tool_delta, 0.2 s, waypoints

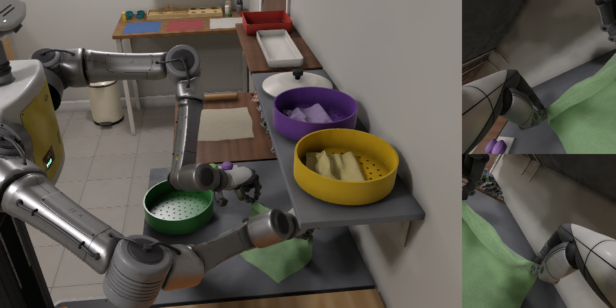R 183 836 910, 31 92 25, 58 -39 71, 0, tips 17 43 133, 18 59 134, 7 48 68, -11 47 60. L 46 839 1072, 30 92 25, -77 39 -51, 0, tips 17 -43 133, 18 -58 134, 7 -49 67, -11 -46 60. Base. Camera 919, -1 54 84, 100 3 0

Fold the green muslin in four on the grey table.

R505462483529505500500t501511496i502489496m500500500r500500500 L505538483471503500500t501490497i501510496m500501501r500500500 B500500500
